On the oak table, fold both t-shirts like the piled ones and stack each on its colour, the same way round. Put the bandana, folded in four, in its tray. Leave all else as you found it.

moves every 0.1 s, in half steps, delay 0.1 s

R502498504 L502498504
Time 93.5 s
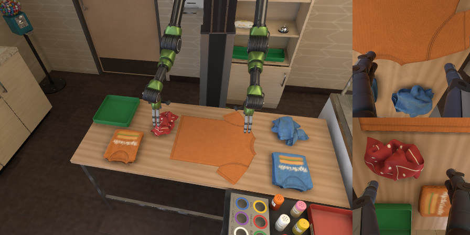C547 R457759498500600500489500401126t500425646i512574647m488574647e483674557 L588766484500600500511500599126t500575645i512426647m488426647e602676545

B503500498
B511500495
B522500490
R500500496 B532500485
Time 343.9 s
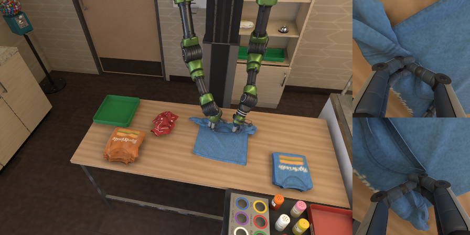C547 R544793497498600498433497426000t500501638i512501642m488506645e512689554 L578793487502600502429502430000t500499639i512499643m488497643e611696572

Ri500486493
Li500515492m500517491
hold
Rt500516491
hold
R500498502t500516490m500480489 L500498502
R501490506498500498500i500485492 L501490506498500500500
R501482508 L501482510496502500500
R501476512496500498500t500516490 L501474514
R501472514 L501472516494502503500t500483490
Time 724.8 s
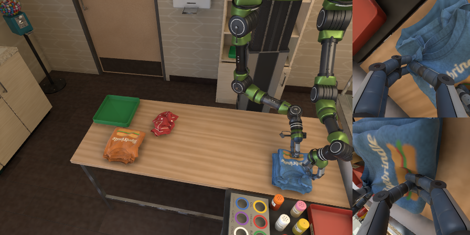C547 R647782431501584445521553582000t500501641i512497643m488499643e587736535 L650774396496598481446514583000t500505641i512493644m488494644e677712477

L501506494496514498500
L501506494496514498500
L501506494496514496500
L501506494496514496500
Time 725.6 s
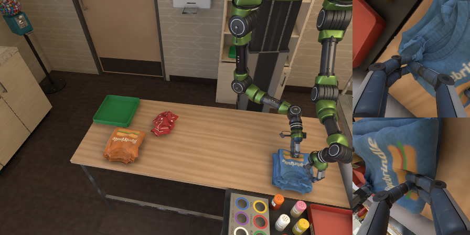C547 R647782431501584445521553582000t500501641i512497643m488499643e587736535 L651776394495597478460518590000t500505641i512493644m488494644e676710475

L500510498500508498500
L500510498500508498500
L500510498500508498500
L498510498500508498500
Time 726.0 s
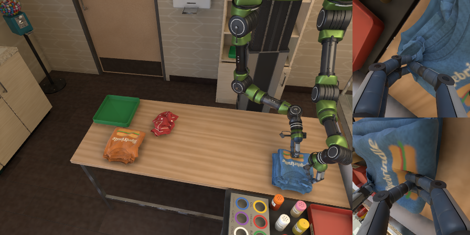C547 R647782431501584445521553582000t500501641i512497643m488499643e587736535 L651778393495597478463519591000t500505641i512493644m488494644e676709474

L498512498498508498500
L500512498498508498500
L500510498
L500508500500506498500
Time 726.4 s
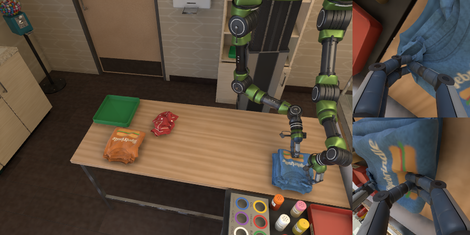C547 R647782431501584445521553582000t500501641i512497643m488499643e587736535 L651780393495597478468519593000t500505641i512493644m488494644e675707473

L500506500
hold
hold
hold
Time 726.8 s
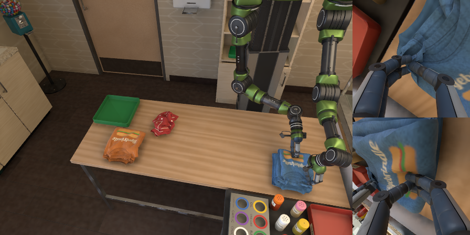C547 R647782431501584445521553582000t500501641i512497643m488499643e587736535 L651781393495597478470520593000t500505641i512493644m488494644e675706472

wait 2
Lm500517491
L500500500t500481489i500516492m500516491
L500500498t500483491i500514494m500514493
Lt500487493i500511495m500511494
L502498496t500488494i500510496m500510495
L502498496t500492497i500506497m500506497
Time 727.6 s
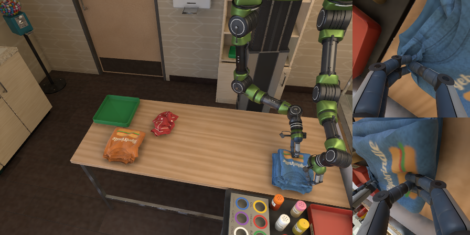C547 R647782431501584445521553582000t500501641i512497643m488499643e587736535 L651781392495597478470520593000t500505641i512493644m488494644e675706471

L502498496t500503502i500498501m500497501
L502498496t500510504i500493502m500492502
L502496496t500513504i500491502m500489502
L502498496t500512503i500491502
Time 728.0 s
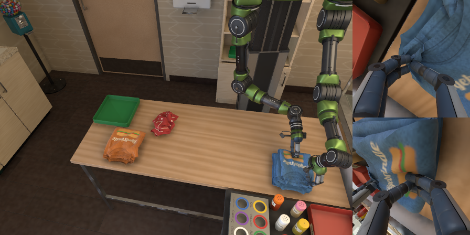C547 R647782431501584445521553582000t500501641i512497643m488499643e587736535 L651781391495597478470520593001t500509643i512491645m488491645e675705470

L502498496t500510502m500494501
Lt500509501m500497500
L502498498t500509501i500497500m500497500
L502500498t500508501
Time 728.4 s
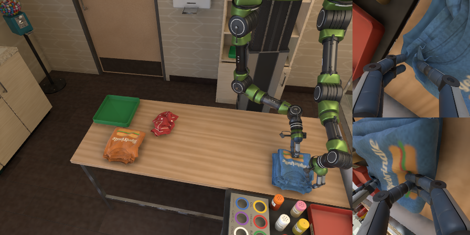C547 R647782431501584445521553582000t500501641i512497643m488499643e587736535 L651781390495597478470520593022t500521645i512482647m488482647e675703469

L502500498t500507501i500497500m500497500
hold
L500498502
L500496504498500500500
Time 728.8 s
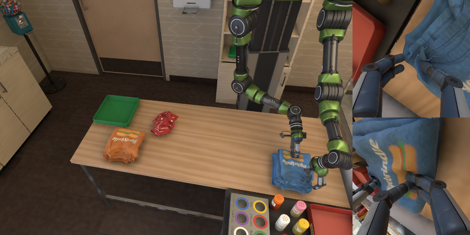C547 R647782431501584445521553582000t500501641i512497643m488499643e587736535 L652780389495597478470520593028t500525646i512479647m488479647e675702468

L500492504t500503501
L500486504494500501500t500502501
L498480502492500503500t500501500i500499500
L498476502490500503500t500499500
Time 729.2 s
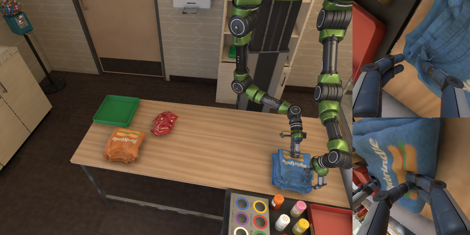C547 R647782431501584445521553582000t500501641i512497643m488499643e587736535 L652780389495597477470521593031t500527646i512479647m488479647e675704469

L500474504492500503500t500497499
L500478502494500501500t500496499
L500486502496500500500
hold
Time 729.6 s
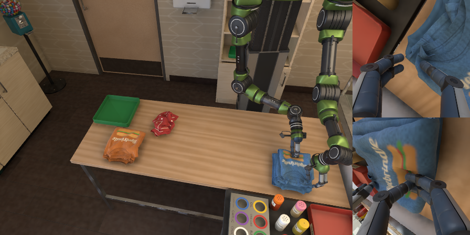C547 R647782431501584445521553582000t500501641i512497643m488499643e587736535 L652776389494596472470525592028t500524645i512478647m488479647e676708473

hold
hold
hold
L500490502498500500500
L500480504496500500500
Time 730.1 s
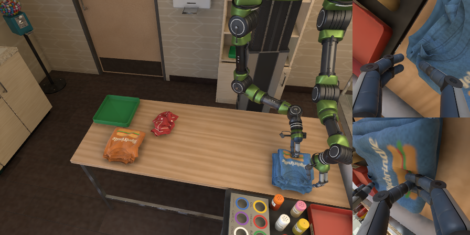C547 R647782431501584445521553582000t500501641i512497643m488499643e587736535 L651775389494596472470525592028t500523645i512478647m488479647e676709474

L500474504
L500474504
L502474502498496502500
L502476504500492504500
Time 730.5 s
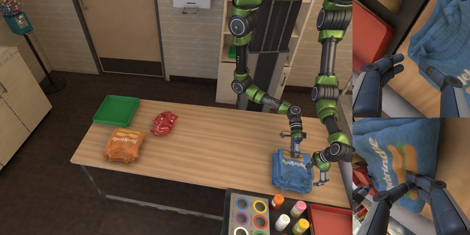C547 R647782431501584445521553582000t500501641i512497643m488499643e587736535 L652772390494595470470527591028t500523645i512478647m488479647e676710475

L507476505500488504500
L509476507503482506500i500501500
L511476507503478506500t500499500
L513476509503474508500t500501500
